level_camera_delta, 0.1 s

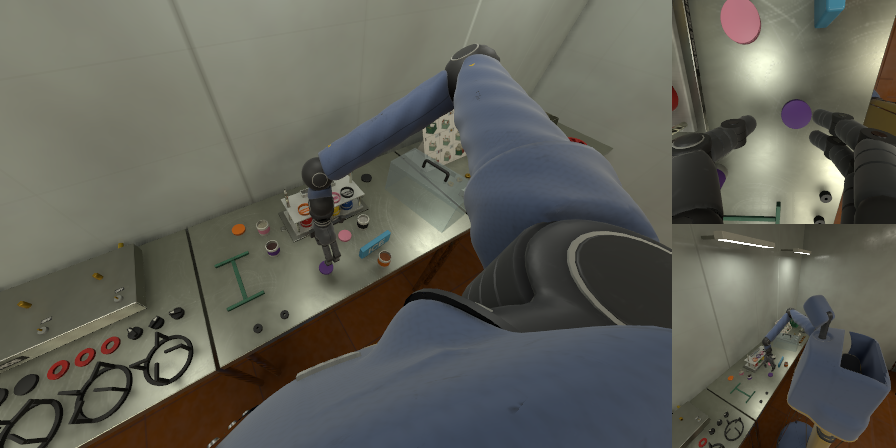R -44 793 485, 0 100 -1, 48 -1 -88, 70, tips 0 -47 177, 15 45 178, -15 45 178. Base. Head -30 52. Camera 889, 0 79 61, 100 0 0

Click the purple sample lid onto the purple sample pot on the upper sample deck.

R503534477500500500501t500500500i500500500m500500500 B500500500 E501500
